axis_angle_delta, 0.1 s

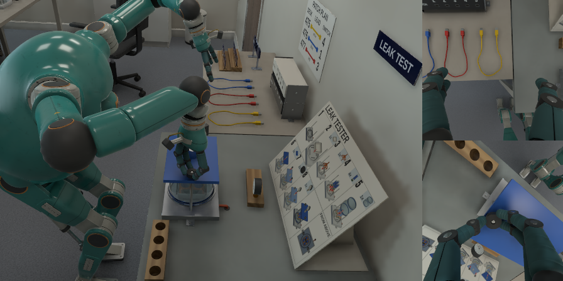R 435 -315 168, -1 -1 -100, -63 78 0, 18, tips 0 -19 144, 12 14 145, -12 18 146. L 502 220 220, 39 -4 -92, -8 -100 1, 126, tips 0 84 140, 12 -83 142, -12 -82 141. Base. Camera 436 -1021 775, 5 81 -58, 100 -2 6

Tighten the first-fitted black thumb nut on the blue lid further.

right position: 0.1 0.1 0.0; rotation: -0.33 -0.49 -0.80 0.3; gripper: 2.3; thumb: 0.0 -0.4 0.0; index: 0.0 0.3 0.0; middle: 0.0 0.4 0.0
left position: 0.0 0.0 0.0; thumb: 0.0 0.0 0.0; index: 0.0 -0.1 -0.1; middle: 0.0 0.0 0.0
base: 0.0 0.0 0.0
